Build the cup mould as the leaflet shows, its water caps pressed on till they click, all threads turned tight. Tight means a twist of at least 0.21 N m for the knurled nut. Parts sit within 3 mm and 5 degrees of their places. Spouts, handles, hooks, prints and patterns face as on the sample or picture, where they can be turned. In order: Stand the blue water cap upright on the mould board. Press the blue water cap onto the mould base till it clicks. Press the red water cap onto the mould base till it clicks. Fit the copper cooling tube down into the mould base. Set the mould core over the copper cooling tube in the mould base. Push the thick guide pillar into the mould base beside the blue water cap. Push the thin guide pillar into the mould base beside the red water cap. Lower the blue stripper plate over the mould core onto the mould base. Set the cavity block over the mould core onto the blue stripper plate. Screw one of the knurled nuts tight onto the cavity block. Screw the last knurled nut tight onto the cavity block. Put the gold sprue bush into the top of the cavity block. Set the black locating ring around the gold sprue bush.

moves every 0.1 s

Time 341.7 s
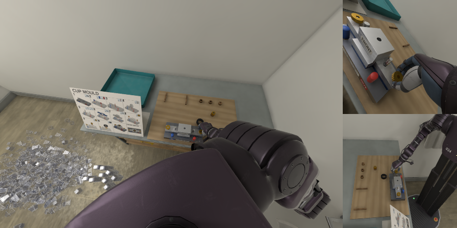C562 R546667310499600500479500598023t512521604i518557605m504556605r490550602l477552592e589595239 E472562

R499501500500501500500
hold
hold
R502501502500500499500t501505499i500496499m500498499
R506501505500500498500t500499500i500499500m500499500
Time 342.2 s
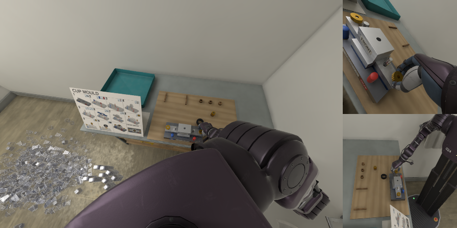C562 R546667310499600500479500598023t512520604i518557605m504556605r490550602l477552592e589595239 E472562

R511501509t500498500i500502500m500502500r500502500l500502500
R511500513t499496500i500504500m500506501r500505500l500505500
R503499515t500491500i500511500m500512500r500517500l500516500
R493499513t500489500i500512500m500513500l499517500
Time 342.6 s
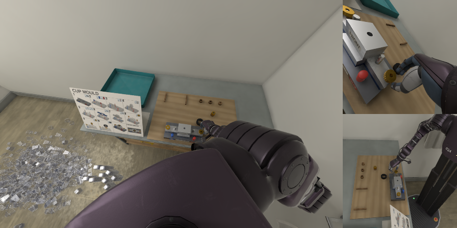C562 R549668314500600500479500598032t512516604i518561605m504561606r490556602l477557592e590594243 E472562

R485500504r500513500l500515500
R481499497r500508500
R479500498t504499500
R479499505t507502501
